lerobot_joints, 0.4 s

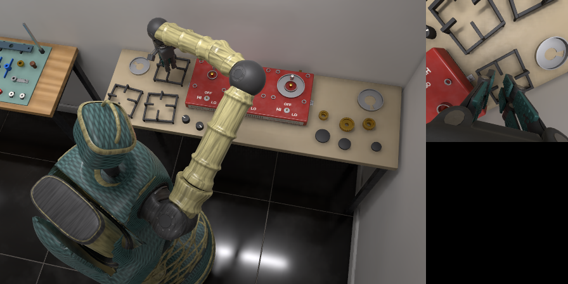R joints 120 -1 73 98 -61 -71 -71, 568 275 933, 0 -1 -100, 34 94 -1, 20. Torso joints 507. Base. Camera -60 -636 2482, 27 31 -91, 63 -77 -8
{"j1.pos": 120.0, "j2.pos": -0.5, "j3.pos": 72.6, "j4.pos": 97.8, "j5.pos": -60.6, "j6.pos": -71.3, "j7.pos": -71.5, "grip.pos": 18, "t1.pos": 507.1, "forward.pos": 0.0, "left.pos": 0.0, "turn_left.pos": 0.0}

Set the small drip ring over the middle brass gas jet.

{"j1.pos": 117.3, "j2.pos": -9.6, "j3.pos": 74.2, "j4.pos": 92.1, "j5.pos": -62.0, "j6.pos": -70.9, "j7.pos": -75.4, "grip.pos": 18, "t1.pos": 507.7, "forward.pos": 0.0, "left.pos": 0.0, "turn_left.pos": 0.0}
